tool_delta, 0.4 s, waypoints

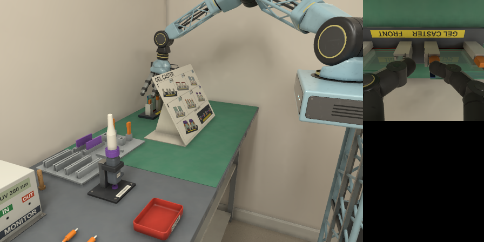R -107 357 1420, -8 100 3, -43 -1 -90, 20, tips 0 -24 176, 30 124 157, 0 19 174, -30 124 157. Base. Camera 468, 1 34 94, 100 -3 0

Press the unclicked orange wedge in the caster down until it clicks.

R501499502502501500513t500500500i500500500m500513509r500500501 B500500500
